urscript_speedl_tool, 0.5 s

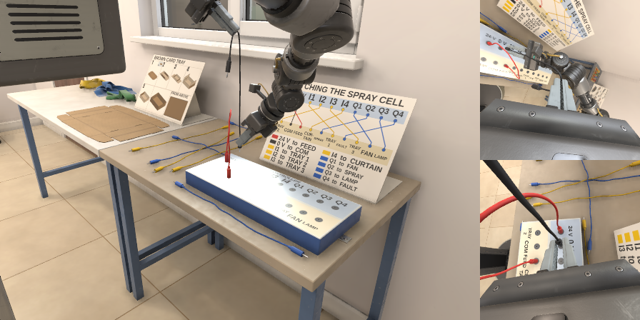R 11 341 919, -54 76 37, 57 1 82, 12. L -18 35 901, 69 69 -19, 61 -71 -35, 2. Base. Camera 1208, 1 40 92, 100 -1 0

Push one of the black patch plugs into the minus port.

speedl(in_tool([-0.006, -0.006, 0.017, -0.01, -0.03, -0.01]), a=5) # right
rq_move(255) # right
speedl(in_tool([-0.006, -0.020, 0.007, 0.00, 0.00, 0.00]), a=5) # left
rq_move(255) # left
set_base([0.000, 0.000, 0.000])
